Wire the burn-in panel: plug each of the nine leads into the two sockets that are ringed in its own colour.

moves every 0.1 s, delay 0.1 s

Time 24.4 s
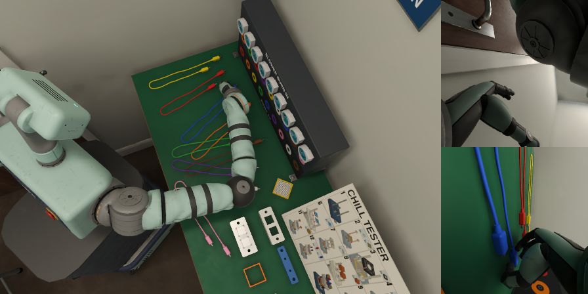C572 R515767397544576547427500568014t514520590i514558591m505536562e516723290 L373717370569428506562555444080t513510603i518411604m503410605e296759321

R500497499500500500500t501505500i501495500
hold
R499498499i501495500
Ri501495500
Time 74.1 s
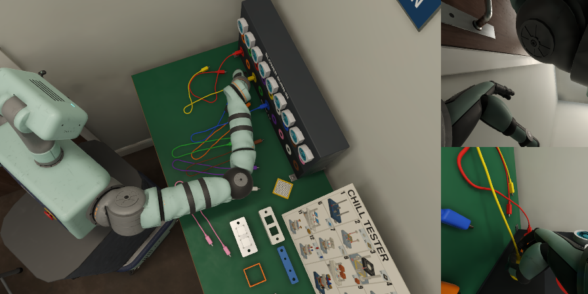C572 R528757399556579526460499592000t516535590i517542590m506537554e515719295 L372717370569428506562555444080t513510603i518411604m503410605e296760321

R500498500t498487501i498515501m499500508
R500498499t498486502i498516502m499499506
R498497498t497485503i498514503m500500504
R496497497i498507501
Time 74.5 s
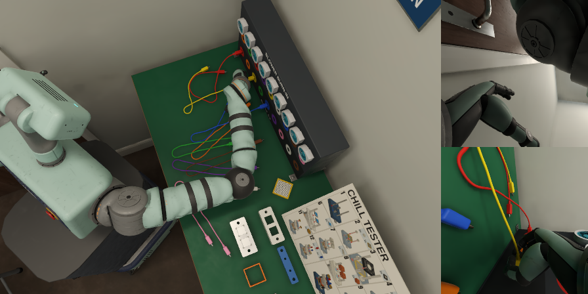C572 R528757399556579526460499592009t515524590i515555591m505536561e515719295 L373717370569428506562555444080t513510603i518411604m503410605e296759321

R493494496t499497500i499502500
R489489493501499500500t500500499
R487482480501493499500e507486480
R490480466500486498500t500501500e510480465
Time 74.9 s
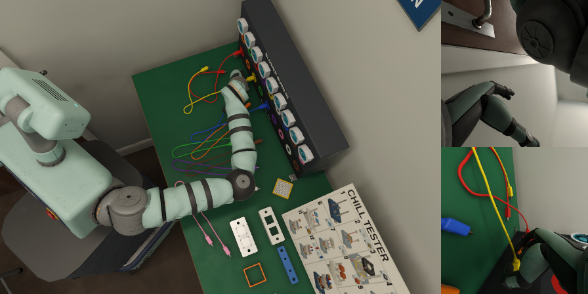C572 R525755398556579527459498591016t514519591i514559592m506536562e516718293 L373717370569428506562555444080t513510603i518411604m503410605e296759321

R504492458500481498500t500501500e508485456
R518507457500479498500e505493457
R517513471501486499500
R509514488501494499500
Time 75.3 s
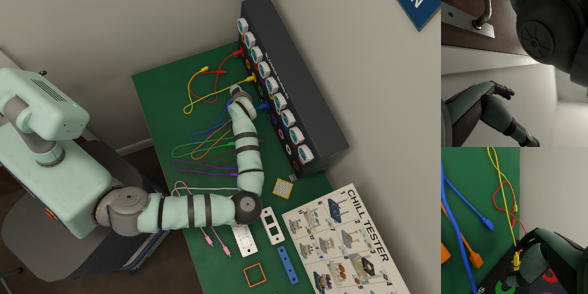C572 R526752382550577541437500578015t514520590i514559592m506536562e519711275 L372717370569428506562555444080t513510603i518411604m503410605e296759321

R503508496
hold
hold
hold
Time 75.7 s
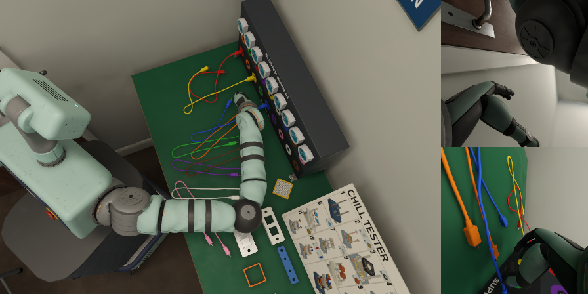C572 R528756379548576544433500574014t513521590i514559592m506536562e519713271 L372717370569428506562555444080t513510603i518411604m503410605e296760321

R500504500500500501500
R499509500
R499516500499500501500t501499501
R499522500t503499501
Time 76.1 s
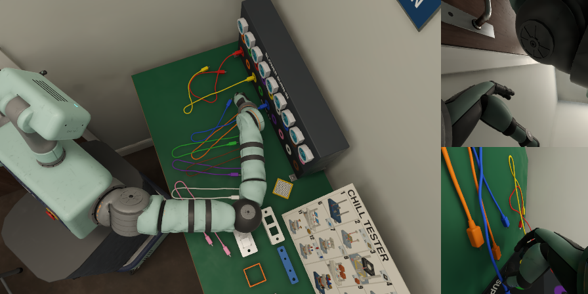C572 R528758379548576544433500574014t512521590i514559592m506536562e519714272 L373717370569428506562555444080t513510603i518411604m503410605e296760321

R499518499
R499511498
R499504499t501500500
hold
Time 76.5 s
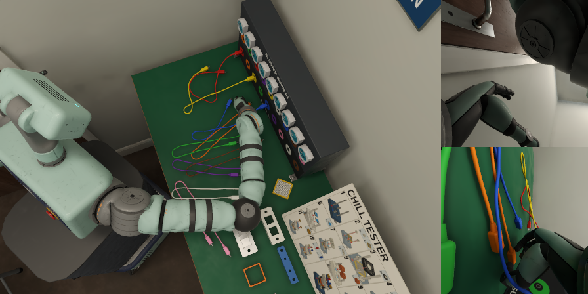C572 R528766379547577543433500574015t515520591i514559592m506536562e519718273 L373717370569428506562555444080t513510603i518411604m503410605e296760321

Rt501500499
Rt500503499i500497500
Rt500505500i501495500
Ri501495500
Rt500503500i501495500
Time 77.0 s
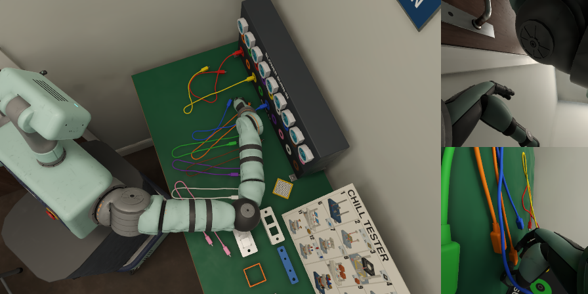C572 R528767379547577543433500574012t515522590i514556592m506536562e518718273 L373717370569428506562555444080t513510603i518411604m503410605e296760321

Rt500502500i501495500
Ri500495500
Rt500502500i500495500
Rt500503500i500495500
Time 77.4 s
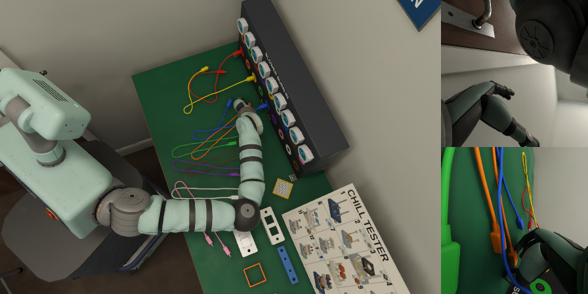C572 R528767379547577543433500574005t515526591i515550592m506536562e518718273 L373717370569428506562555444080t513510603i518411604m503410605e296760321

Rt500503498i501496498
Rt501513493i503487492m500500498
Rt503521487i505480485m500500497
Rt503523486i505479484
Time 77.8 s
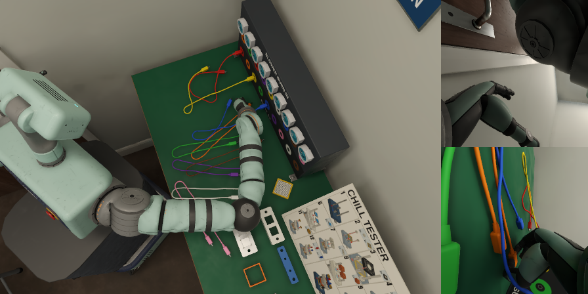C572 R528767379547577543433500574003t515527590i515548592m506536561e518718273 L373717370569428506562555444080t513510603i518411604m503410605e296760321

Rm500500497
Rt503523485i505478483m500500497
Rt503524484
Rm500500497
R499499500
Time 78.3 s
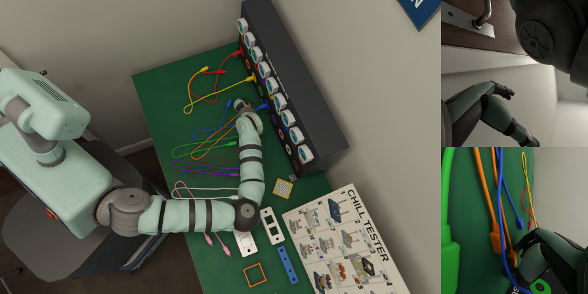C572 R528766379547577543433500574003t515527591i516548593m506537557e518718273 L373717370569428506562555444080t513510603i518411604m503410605e296760321

hold
Ri505477482m500500498
R499498500
R499494500
R499488500t503525483i505477481m500501499
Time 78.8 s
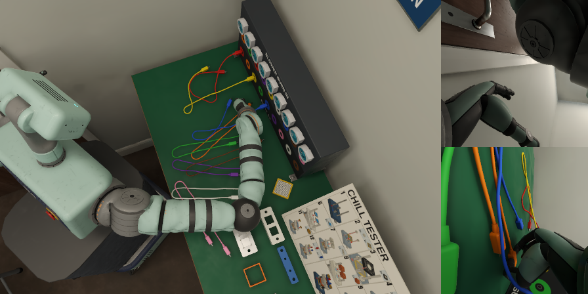C572 R528766379547577543433500574003t515527591i516548593m506537554e518718273 L373717370569428506562555444080t513510603i518411604m503410605e296760321

R498476501500502500500
R495467504500504500500
R489464514500507500500
R482466526500510500500
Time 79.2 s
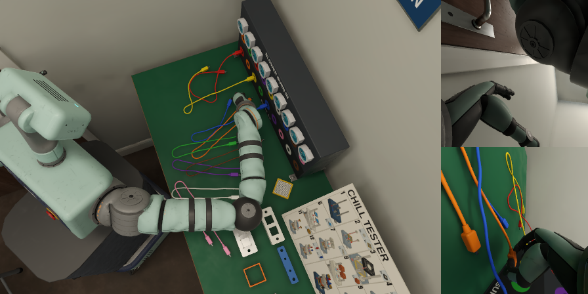C572 R527756380549577540436500577003t515527591i516548593m506538553e519714273 L373717370569428506562555444080t513510603i518411604m503410605e296760321

R477475535500512500500
R475485541500512500500
R479496545500512500500
R485506544501512500500
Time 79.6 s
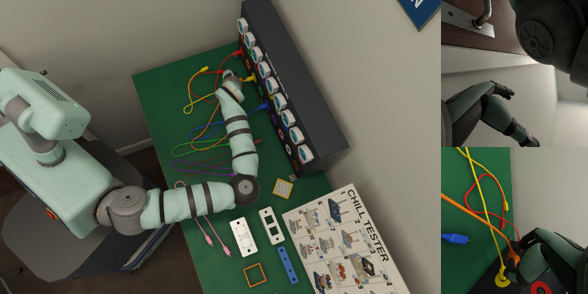C572 R517747399556578529453500588003t514527591i516548593m506538553e516713295 L373717370569428506562555444080t513510603i518411604m503410605e296760321

R497513536501509499500
R507516525500505499500
R510513514
R509507506501501500500
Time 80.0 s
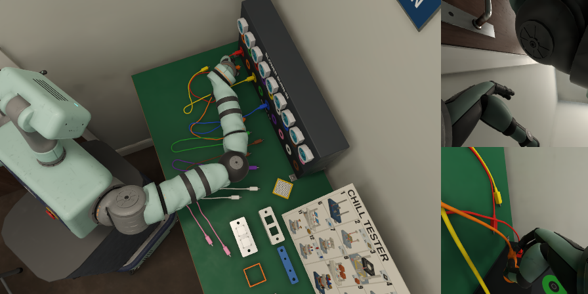C572 R517753411559577524461501592003t514527591i516548593m506538553e511717306 L373717371569428506562555444080t513510603i518411604m503410605e296759320

R505502501
R502500499
hold
hold
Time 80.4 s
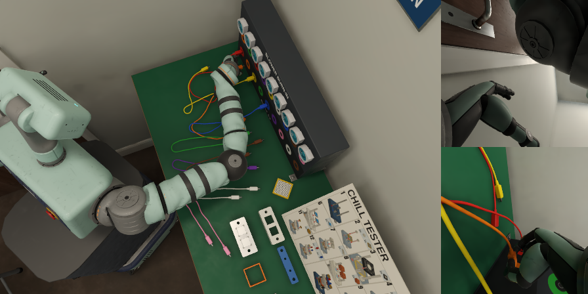C572 R520754412559577524462500593003t514527591i516548593m506538553e510718308 L373717370569428506562555444080t513510603i518411604m503410605e296759320

R501498500499501502500
R503498502498502504500
R504498502498502505500
R504497501499502505500
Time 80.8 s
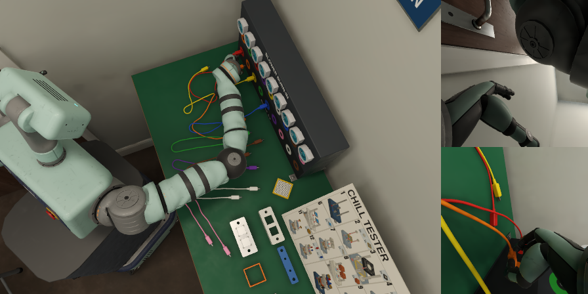C572 R521755413556580522464500593003t514527591i516548593m506538553e510717309 L373717370569428506562555444080t513510603i518411604m503410605e296759320

R505497502
R506498502500501500500
R506498501
R506499501
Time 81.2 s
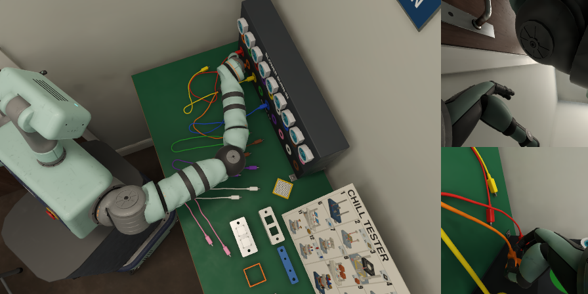C572 R523754414554582520465500594003t514527591i516548593m506538553e509717311 L373717370569428506562555444080t513510603i518411604m503410605e296759320

R508499500
R510499499
R511500500
R511500500
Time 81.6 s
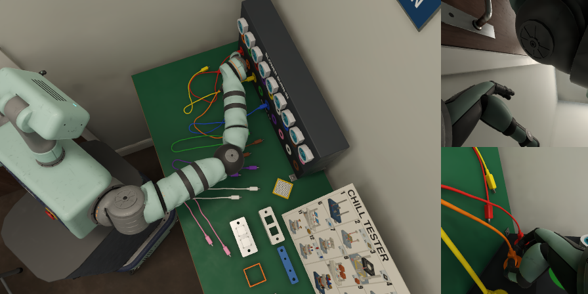C572 R525754415554582520465500594003t514528591i516548593m506538553e508717312 L372717370569428506562555444080t513510603i518411604m503410605e296760320

hold
hold
R509500498
hold
Rt502519489i503480486
